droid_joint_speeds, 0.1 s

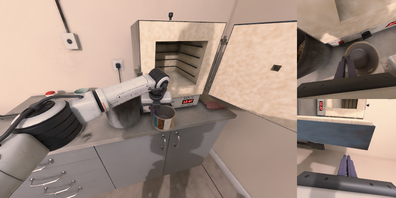R joints 103 101 -38 51 -73 84 -134, 305 -779 434, 98 -2 -17, 17 -2 98, 3. L joints 91 -15 -84 54 -110 84 58, 563 -146 78, 35 -7 -93, -19 -98 0, 9. Torso joints 360. Head -13 33. Camera 157 -20 450, 82 -19 -54, -23 -97 0

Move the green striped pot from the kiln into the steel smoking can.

[0.00, -0.01, 0.01, -0.03, -0.01, 0.01, -0.02, 0.95, 0.00, -0.01, 0.00, -0.01, 0.00, 0.00, 0.00, 1.00, 0.000, 0.00, 0.00]
